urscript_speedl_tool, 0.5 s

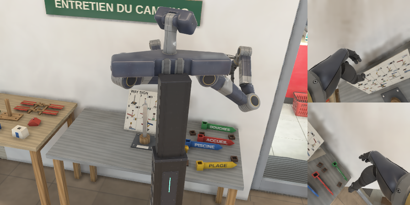R 506 727 1690, 0 100 0, -13 0 99, 96, tips 15 -12 123, 21 106 124, 4 106 125, -13 107 122, -28 104 102. L 56 779 1856, -4 99 -16, -21 -16 -96, 42, tips 15 -19 124, 24 -76 125, 6 -76 125, -10 -40 65, -21 -39 59. Base. Camera 1938, 1 48 88, 100 -3 0

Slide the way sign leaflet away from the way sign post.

speedl(in_tool([0.000, 0.000, 0.000, 0.00, 0.00, 0.00]), a=5) # right
rq_move(0) # right
set_thumb([0.000, 0.000, 0.000]) # right
set_index([0.000, 0.000, 0.000]) # right
set_middle([0.000, 0.000, 0.000]) # right
set_ring([0.000, 0.000, 0.000]) # right
set_little([0.000, 0.000, 0.000]) # right
speedl(in_tool([-0.001, -0.045, 0.185, -0.01, -0.01, 0.04]), a=5) # left
rq_move(129) # left
set_thumb([0.000, 0.000, 0.000]) # left
set_index([0.000, -0.004, 0.000]) # left
set_middle([0.000, 0.000, 0.000]) # left
set_ring([0.000, 0.000, 0.000]) # left
set_little([-0.002, 0.000, 0.000]) # left
set_base([0.000, 0.000, 0.000])
